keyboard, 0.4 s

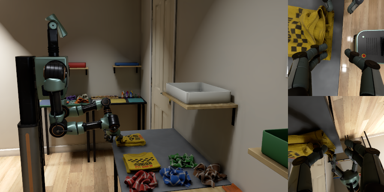R -204 601 1650, -10 72 69, -99 -10 -3, 40, tips 0 -29 146, 12 28 147, -12 28 147. L -226 600 1768, 24 86 -45, -96 15 -23, 40, tips 0 29 145, 12 -28 147, -12 -28 147. Base. Camera 1413, 0 18 98, 100 -1 0

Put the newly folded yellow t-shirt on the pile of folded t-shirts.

R> a2 r30 s10 j1 z6 thumb 0 -2 0 index 0 3 0 middle 0 3 0 L> a7 r30 w7 j1 z6 thumb 0 2 0 index 0 -3 0 middle 0 -2 0
